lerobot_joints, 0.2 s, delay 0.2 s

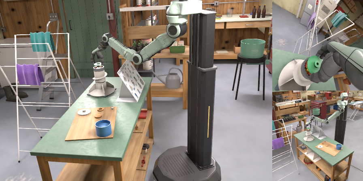R joints 52 48 73 0 -84 0, 569 -586 285, 0 0 -100, 62 -78 0, 75, tips 20 10 149, 31 103 150, 8 104 149, -14 52 67. Torso joints 704. Base. Camera 888 1737 982, -25 -89 -39, -95 30 -7
{"j1.pos": 51.5, "j2.pos": 47.9, "j3.pos": 72.7, "j4.pos": -0.2, "j5.pos": -83.7, "j6.pos": 0.0, "grip.pos": 65, "thumb_x.pos": 19.7, "thumb_y.pos": 9.6, "thumb_z.pos": 148.7, "index_x.pos": 30.6, "index_y.pos": 103.1, "index_z.pos": 149.9, "middle_x.pos": 8.0, "middle_y.pos": 103.5, "middle_z.pos": 149.5, "ring_x.pos": -14.1, "ring_y.pos": 52.1, "ring_z.pos": 67.0, "t1.pos": 703.9, "forward.pos": 0.0, "left.pos": 0.0, "turn_left.pos": 0.0}

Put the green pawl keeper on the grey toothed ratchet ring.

{"j1.pos": 51.5, "j2.pos": 46.9, "j3.pos": 72.0, "j4.pos": -0.2, "j5.pos": -82.0, "j6.pos": 0.0, "grip.pos": 52, "thumb_x.pos": 20.6, "thumb_y.pos": 25.5, "thumb_z.pos": 148.4, "index_x.pos": 29.7, "index_y.pos": 94.4, "index_z.pos": 149.9, "middle_x.pos": 8.1, "middle_y.pos": 94.9, "middle_z.pos": 148.5, "ring_x.pos": -14.2, "ring_y.pos": 52.2, "ring_z.pos": 67.0, "t1.pos": 703.9, "forward.pos": 0.1, "left.pos": 0.0, "turn_left.pos": 0.0}
